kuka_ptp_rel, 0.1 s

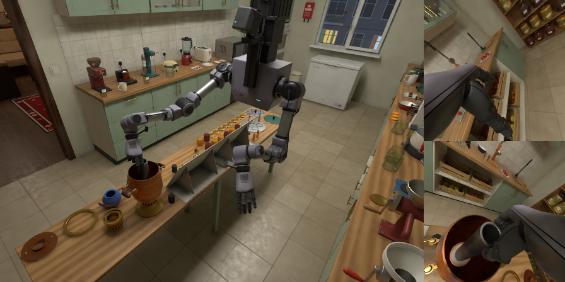R joints 59 8 40 38 -85 -66, 694 -262 336, 0 -1 -100, 48 88 -1, 43, tips 19 19 125, 24 81 125, 5 72 125, -12 42 56, -28 40 51. L joints 14 5 112 153 88 -158, 541 286 320, 4 25 -97, -83 -53 -17, 96, tips 15 12 123, 26 -105 124, 5 -106 125, -16 -106 122, -40 -102 103. Torso joints 610. Base. Camera 1188 607 1117, -65 -52 -55, -64 77 4

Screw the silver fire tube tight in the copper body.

R: PTP_REL {A1 -3.04, A2 -0.49, A3 5.42, A4 -2.80, A5 1.62, A6 8.18}
R: GRIP(27.0)
L: PTP_REL {A1 0.06, A2 0.01, A3 -0.07, A4 0.01, A5 -0.03, A6 0.01}
